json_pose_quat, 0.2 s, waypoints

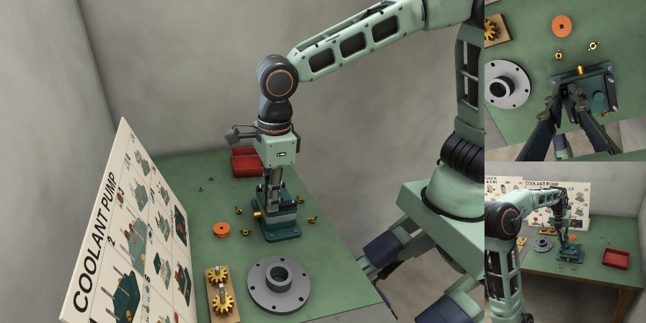R 515 -44 95, 0 0 -100, -1 -100 0, 13. Base. Camera 687 426 522, -19 -82 -54, -97 23 -2
{"arm": {"position": [0.515, -0.044, 0.095], "rotation": [0.000, 1.000, -0.007, -0.002], "gripper": 0.013}, "base": [0.000, 0.000, 0.000]}

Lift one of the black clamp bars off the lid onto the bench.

{"arm": {"position": [0.515, -0.044, 0.133], "rotation": [0.000, 1.000, -0.007, -0.001], "gripper": 0.000}}
